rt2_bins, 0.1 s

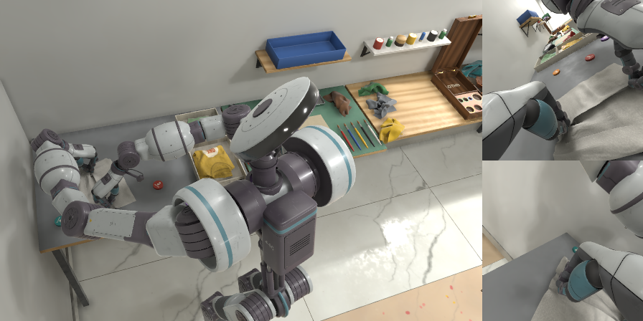R 589 300 26, 0 4 -100, 1 100 4, 0, tips 19 52 153, 29 61 154, 6 59 153. L 791 293 27, -1 -2 -100, 3 100 -2, 0, tips 21 -53 153, 31 -61 154, 7 -57 153. Base. Camera -381 511 1531, 45 -42 -78, -58 -81 10

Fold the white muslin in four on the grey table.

0 129 128 137 128 128 126 255 128 128 128 128 128 128 128 128 128 128 128 136 129 128 129 255 128 128 128 128 128 128 128 128 128 128 128 128
